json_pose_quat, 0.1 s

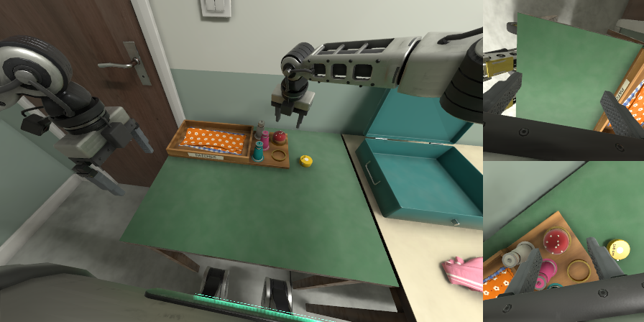R 601 -78 903, 28 -11 -95, -37 -93 0, 63. L 301 288 950, 0 -11 -99, 100 1 0, 110. Base. Head 9 50. Camera 116 12 1238, 64 10 -76, 15 -99 0
{"right": {"position": [0.601, -0.078, 0.903], "rotation": [0.029, 0.971, -0.185, 0.148], "gripper": 0.063}, "left": {"position": [0.301, 0.288, 0.950], "rotation": [0.038, 0.702, 0.710, -0.036], "gripper": 0.110}, "base": [0.000, 0.000, 0.000], "head": [0.151, 0.870]}

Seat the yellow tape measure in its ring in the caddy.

{"right": {"position": [0.571, -0.113, 0.887], "rotation": [0.030, 0.971, -0.186, 0.147]}, "left": {"position": [0.301, 0.287, 0.950]}}
